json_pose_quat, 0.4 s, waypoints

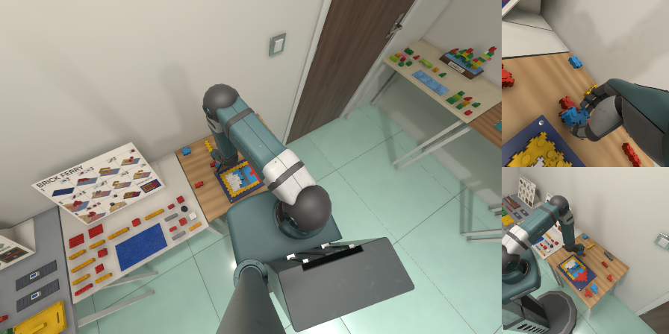R 494 207 60, 4 -1 -100, 90 43 3, 38, tips 17 20 124, 22 73 125, 4 73 127. Base. Camera -2 157 994, 40 -11 -91, -27 -96 0
{"arm": {"position": [0.494, 0.207, 0.060], "rotation": [0.019, 0.533, 0.846, 0.008], "gripper": 0.038, "thumb": [0.017, 0.020, 0.124], "index": [0.022, 0.073, 0.125], "middle": [0.004, 0.073, 0.127]}, "base": [0.000, 0.000, 0.000]}

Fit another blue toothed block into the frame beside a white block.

{"arm": {"position": [0.390, 0.132, 0.060], "rotation": [0.021, 0.563, 0.826, 0.003], "gripper": 0.023, "thumb": [0.016, 0.031, 0.122], "index": [0.022, 0.071, 0.125], "middle": [0.004, 0.066, 0.125]}}
